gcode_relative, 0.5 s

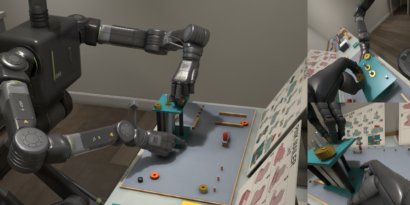R 490 -47 26, -1 76 -64, 100 1 0, 67, tips 15 -8 124, 16 102 125, 6 45 63, -10 43 56, -22 42 51. L 525 6 168, -1 1 -100, 14 99 1, 17, tips 16 -31 124, 24 -64 125, 6 -63 125, -10 -40 58, -21 -40 53. Base. Camera 896 -1253 821, -31 84 -45, 94 32 -6

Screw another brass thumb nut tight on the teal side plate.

T1 G91 G1 X0.1 Y-0.7 Z-0.1 A0.0 B0.0 C0.0 S51.4
T2 G91 G1 X-0.3 Y0.0 Z0.1 A0.0 B-0.3 C20.4 S23.0
T2 M100 (thumb) 0.0 13.9 3.6
T2 M100 (index) 1.2 -9.6 1.7
T2 M100 (middle) 0.4 -8.1 1.7
T2 M100 (ring) 1.0 0.2 0.8
T2 M100 (little) -0.5 0.0 1.3
